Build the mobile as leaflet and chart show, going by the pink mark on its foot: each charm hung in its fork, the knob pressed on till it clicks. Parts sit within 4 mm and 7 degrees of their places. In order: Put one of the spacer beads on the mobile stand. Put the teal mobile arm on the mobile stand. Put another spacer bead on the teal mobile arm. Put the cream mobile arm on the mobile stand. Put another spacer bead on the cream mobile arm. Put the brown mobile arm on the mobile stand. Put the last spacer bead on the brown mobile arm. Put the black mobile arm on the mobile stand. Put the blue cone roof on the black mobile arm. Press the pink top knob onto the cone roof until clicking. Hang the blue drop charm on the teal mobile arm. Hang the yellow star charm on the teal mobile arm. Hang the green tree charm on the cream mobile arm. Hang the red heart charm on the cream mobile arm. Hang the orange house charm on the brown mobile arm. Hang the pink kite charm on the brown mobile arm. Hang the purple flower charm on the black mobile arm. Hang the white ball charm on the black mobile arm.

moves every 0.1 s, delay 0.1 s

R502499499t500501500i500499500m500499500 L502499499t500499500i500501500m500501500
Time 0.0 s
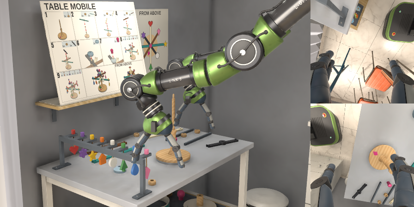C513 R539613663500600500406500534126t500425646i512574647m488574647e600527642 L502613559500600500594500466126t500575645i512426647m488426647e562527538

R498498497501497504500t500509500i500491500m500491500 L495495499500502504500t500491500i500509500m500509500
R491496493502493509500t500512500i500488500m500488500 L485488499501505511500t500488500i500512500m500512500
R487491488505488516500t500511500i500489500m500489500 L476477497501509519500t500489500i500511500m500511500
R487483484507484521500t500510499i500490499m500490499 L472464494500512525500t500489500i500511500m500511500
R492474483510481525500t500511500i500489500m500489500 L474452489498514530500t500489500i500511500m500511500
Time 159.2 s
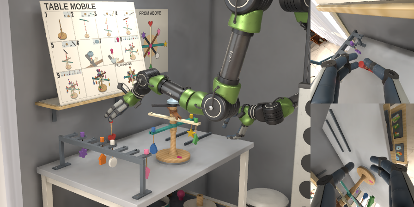C513 R581632700443572541539567436037t500472645i512527647m488526647e688568703 L457609678425565490516533593011t500511645i512481646m488486645e557581607

L547487553501504500500
L548491553501504500500
L549494552502503501500
L550495550502503501500
L550497543
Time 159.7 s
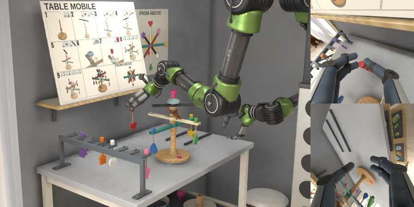C513 R581632701443572541539567436037t500472645i512527647m488526647e688568703 L478604702424565495521532592011t500511645i512481646m488486645e559580615

L542502528
L531508512500501500500
L517509501
hold
hold
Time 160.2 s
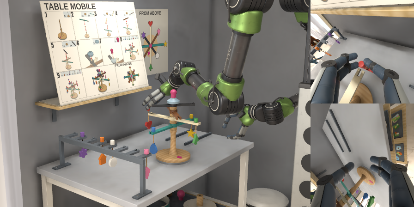C513 R581632701443572540539567436037t500472645i512527647m488526647e688568703 L493606711424565496522532592011t500511645i512481646m488486645e563579618

hold
hold
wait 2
L501499499500497500500
L501499499500494500500
L501499499500491500500
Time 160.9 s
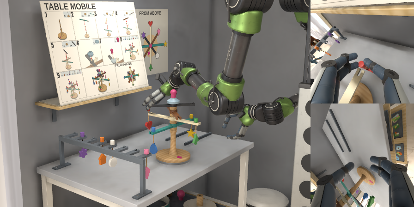C513 R581632701443572540539567436037t500472645i512527647m488526647e688568703 L493606711424565496522532592011t500511645i512481646m488486645e563579618

L500499498500490500500
L500499498500490500500
L500499498499490500500
L502499497499491500500
L503500495499492500500
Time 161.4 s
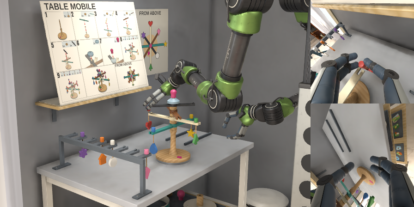C513 R581632701443572540539567436037t500472645i512527647m488526647e688568703 L493606711425565485508532594011t500511645i512481646m488486645e562578622

L506500493500494500500
L508500492
L509500491
L508501491
L506503493
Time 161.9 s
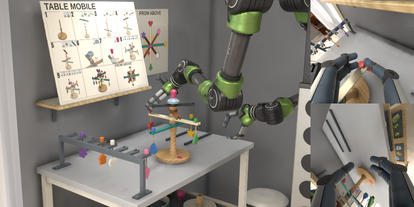C513 R581632701443572540539567436037t500472645i512527647m488526647e688568703 L496606708427565478501532595011t500511645i512481646m488486645e563578623

L503505495
L501504497
hold
hold
hold
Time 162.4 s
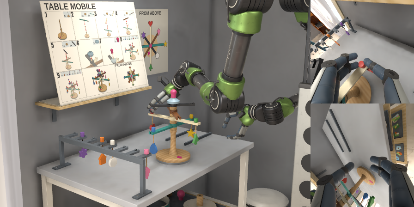C513 R581632701443572540539567436037t500472645i512527647m488526647e688568703 L497608707427565478501533595011t500511645i512481646m488486645e564579621

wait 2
L501499499500502500500
L501499499500504500500
L501499499500506500500
L501499498500508501500
L500499498500509501500
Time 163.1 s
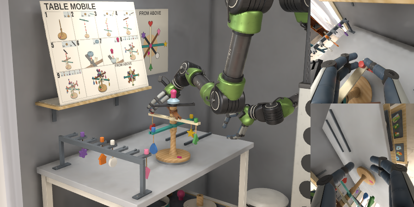C513 R581632701443572540539567436037t500472645i512527647m488526647e688568703 L497608707426565482505533594011t500511645i512481646m488486645e564579620

L500499498500509501500
L500499498500507500500
L501499498500505500500
L500499499501503500500
L500499499
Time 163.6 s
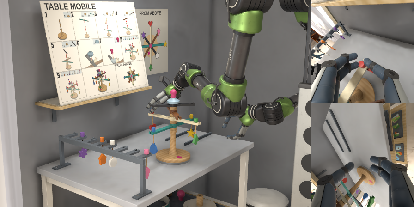C513 R581632701443572540539567436037t500472645i512527647m488526647e688568703 L497607707424564491516533593011t500511645i512481646m488486645e565580615

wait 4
L501499498
hold
hold
L500500498
hold
hold
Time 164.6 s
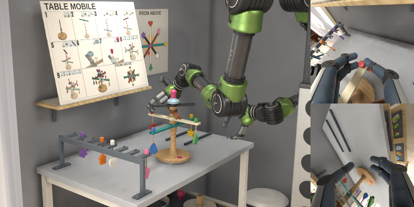C513 R581632701443572540539567436037t500472645i512527647m488526647e688568703 L498607707424564491516532593011t500511645i512481646m488486645e565581615

L500499499499502500500
L501499499498503500500
L501499499497505500500
L501500499497506500500
L500500499498505500500
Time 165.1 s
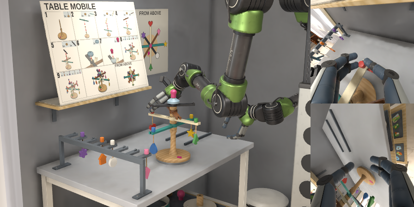C513 R581632701443572540539567436037t500472645i512527647m488526647e688568703 L498608707423564492519534592011t500511645i512481646m488486645e565581615

L501500499498504500500
hold
hold
hold
Lt500495498m500508497
